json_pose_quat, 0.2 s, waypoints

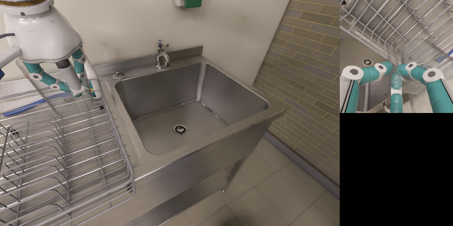R 601 428 523, 28 -1 -96, 92 27 27, 4, tips 0 -15 145, 6 4 143, -7 4 143. Camera 270 386 704, 64 -36 -67, -47 -88 2
{"arm": {"position": [0.601, 0.428, 0.523], "rotation": [0.118, 0.599, 0.788, 0.081], "gripper": 0.004, "thumb": [0.000, -0.015, 0.145], "index": [0.006, 0.004, 0.143], "middle": [-0.007, 0.004, 0.143]}}

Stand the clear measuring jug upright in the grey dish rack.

{"arm": {"position": [0.603, 0.426, 0.511], "rotation": [0.115, 0.600, 0.787, 0.084], "gripper": 0.015, "thumb": [0.000, 0.012, 0.127], "index": [-0.005, -0.017, 0.129], "middle": [0.006, -0.016, 0.128]}}
